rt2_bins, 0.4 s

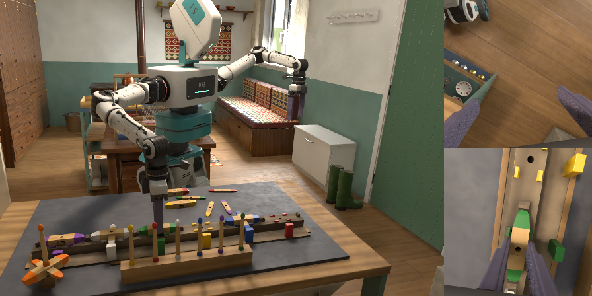R 447 -574 70, 0 0 -100, 78 -63 0, 26. L 440 419 259, 0 0 -100, 0 100 0, 128. Base. Camera 1126 -1214 630, -55 78 -31, 81 58 3

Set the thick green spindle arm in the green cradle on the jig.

0 128 128 128 129 128 128 155 128 128 128 128 128 128 0 128 128 128
